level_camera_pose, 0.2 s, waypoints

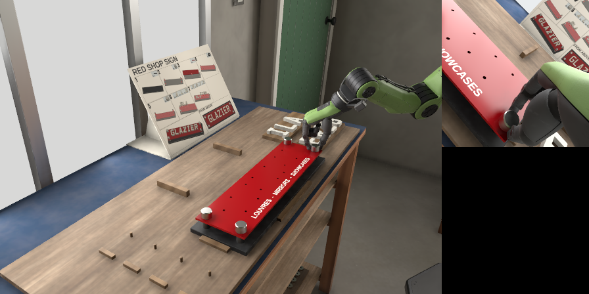R 281 513 1025, 0 100 0, -97 0 24, 6, tips 9 31 125, 19 60 126, 6 45 69, -10 42 62. Base. Camera 579, 0 45 89, 100 -1 0
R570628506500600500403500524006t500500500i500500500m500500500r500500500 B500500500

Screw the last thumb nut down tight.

R570628506500600500403500525000t508505498i497495498m500500499 B499500500
